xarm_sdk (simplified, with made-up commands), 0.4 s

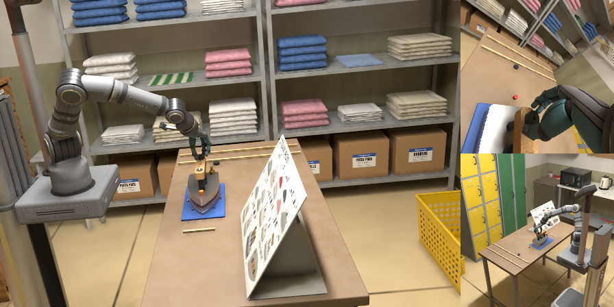R 504 56 154, -1 -2 -100, 62 78 -2, 32, tips 13 17 105, 20 62 106, 5 61 105. Base. Camera 641 -1437 728, -2 93 -36, 100 -1 -9
arm.set_servo_cartesian([504.4, 55.8, 154.4, -178.9, 0.3, 141.5])
arm.set_gripper_position(333)
arm.move_thumb(12.6, 17.1, 104.5)
arm.move_index(20.4, 61.6, 105.6)
arm.move_middle(5.3, 60.9, 105.5)
base.move(0.0, 0.0, 0.0)

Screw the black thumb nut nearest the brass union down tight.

arm.set_servo_cartesian([505.1, 53.7, 155.3, -179.9, 0.1, 201.0])
arm.set_gripper_position(338)
arm.move_thumb(12.7, 17.0, 104.5)
arm.move_index(20.4, 61.4, 105.6)
arm.move_middle(5.4, 60.8, 105.4)
base.move(-0.1, -0.2, 0.0)
